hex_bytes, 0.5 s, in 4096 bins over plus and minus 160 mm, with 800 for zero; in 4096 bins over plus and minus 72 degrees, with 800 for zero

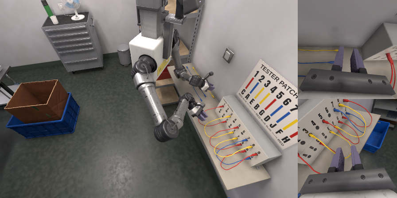R 353 831 511, 67 47 -57, -65 0 -76, 21. L 484 830 796, 88 47 6, 7 0 -100, 21. Base. Camera 1004, -2 77 64, 100 3 0

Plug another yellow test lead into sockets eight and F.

800800800800800800C79800800800800800800C7985083E938
